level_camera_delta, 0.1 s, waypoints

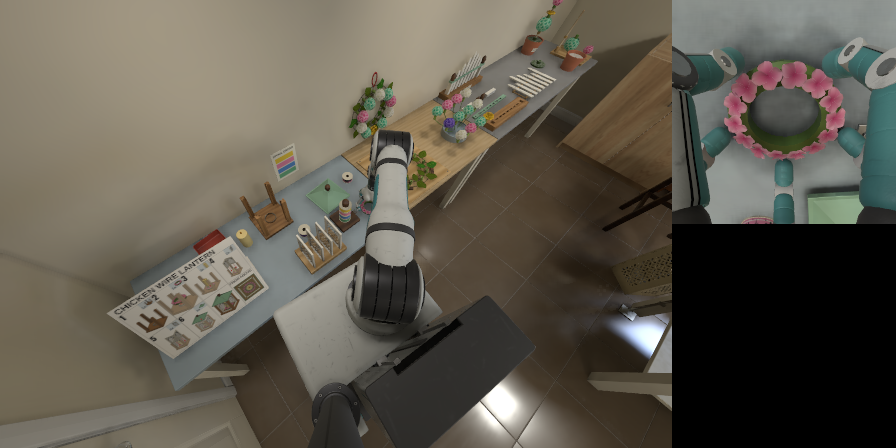R 172 1045 715, 0 100 0, -97 0 24, 97, tips 0 -57 147, 53 -17 146, 33 45 146, -33 46 147, -53 -17 146. Base. Camera 1067, 0 87 50, 100 0 0

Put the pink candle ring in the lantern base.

R500505500500500499490t500503500i498500500m499498500r502498500l502501500 B501499500
